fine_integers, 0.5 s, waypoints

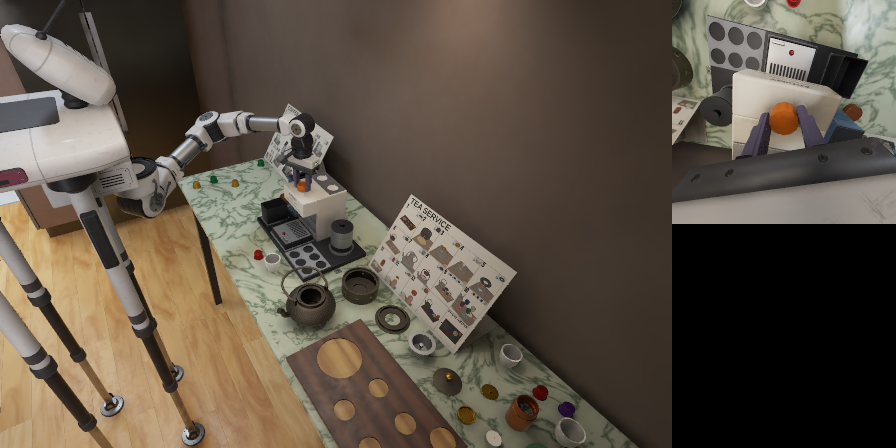R 735 -101 237, -1 -1 -100, -42 91 0, 37. Base. Camera 193 -1096 964, 45 64 -62, 84 -54 4
73539,-10105,23688,6699,-30553,86,3691,0,0,0

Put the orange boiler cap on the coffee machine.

73596,-10049,23466,-8214,-30266,117,2708,4,1,2
